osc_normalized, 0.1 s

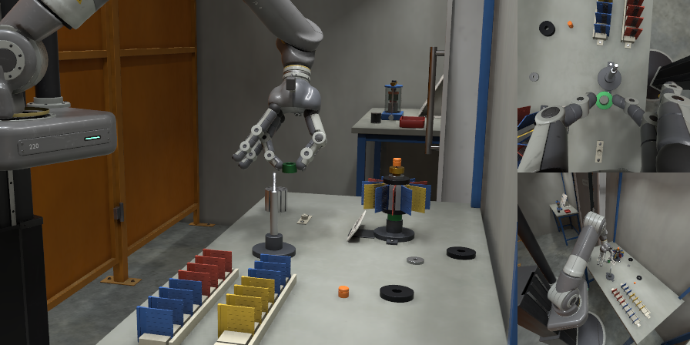R 375 438 1044, 20 -39 -90, -90 -44 -1, 25, tips 0 -24 175, 30 106 172, 0 24 177, -30 106 172. Base. Camera 1180 -692 1296, -61 77 -20, 79 62 0

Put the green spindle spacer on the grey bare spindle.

[0.011, -0.071, 0.053, -0.005, 0.003, -0.104, 0.86, 0.000, 0.000, 0.000, 0.000, 0.000, 0.000, 0.000, 0.000, 0.000, 0.000, 0.000, 0.000, 0.000, 0.000, 0.000]
